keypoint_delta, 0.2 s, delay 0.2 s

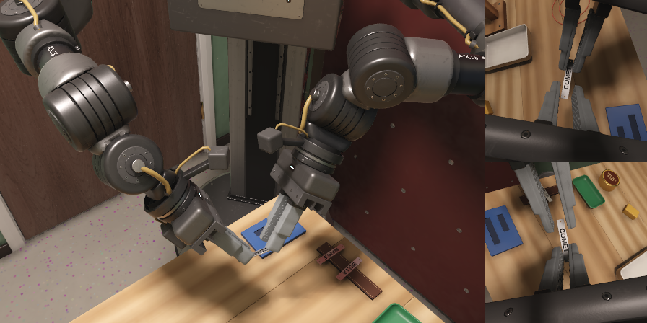R 0 542 383, 67 73 -11, 28 -38 -88, 9. L 44 535 400, -43 77 -47, -26 39 88, 17. Camera 668, 0 69 72, 100 0 0

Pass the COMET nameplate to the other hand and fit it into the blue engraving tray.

R500500500501498497499502505 L506495504498502505500498496
